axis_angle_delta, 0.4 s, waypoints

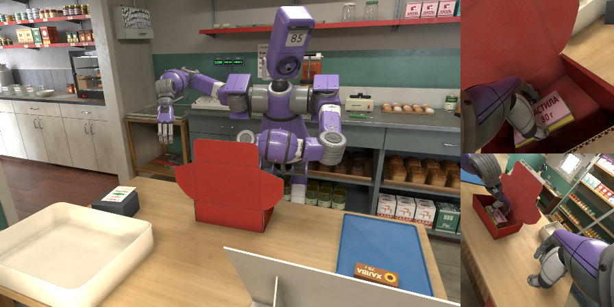R 352 -407 222, 1 -1 -100, 94 34 1, 37, tips 15 21 125, 21 73 125, 4 73 125, -13 73 121. L 501 -93 51, -10 0 -99, -99 6 10, 51, tips 15 -11 124, 24 -77 125, 7 -77 125, -10 -44 55. Base. Camera 1398 163 580, -90 -27 -34, -28 96 -3

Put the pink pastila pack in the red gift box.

right position: 0.0 0.0 0.0; gripper: 3.7; thumb: 0.0 0.0 0.0; middle: 0.0 0.0 0.0
left position: 0.0 0.0 -0.1; gripper: 5.7; thumb: 0.0 0.3 0.0; index: 0.0 -0.4 0.0; middle: 0.0 -0.3 0.0; ring: 0.0 0.0 0.0
base: 0.0 0.0 0.0
